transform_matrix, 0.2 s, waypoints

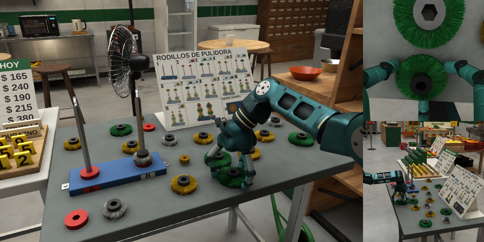R 357 -43 17, 0 0 -100, -74 -67 0, 79, tips 0 -51 153, 39 22 153, -42 24 153. Base. Camera 20 446 452, 68 -60 -42, -67 -74 -2
matrix: 0.671 -0.742 0.002 0.357 -0.742 -0.671 0.004 -0.043 -0.002 -0.004 -1.000 0.017; gripper: 0.079; thumb: 0.000 -0.051 0.153; index: 0.039 0.022 0.153; middle: -0.042 0.024 0.153
base: 0.000 0.000 0.000

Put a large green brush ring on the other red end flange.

matrix: 0.671 -0.742 0.002 0.366 -0.742 -0.671 0.004 -0.030 -0.001 -0.004 -1.000 0.078; gripper: 0.062; thumb: 0.000 -0.034 0.150; index: 0.015 0.009 0.146; middle: -0.017 0.010 0.146
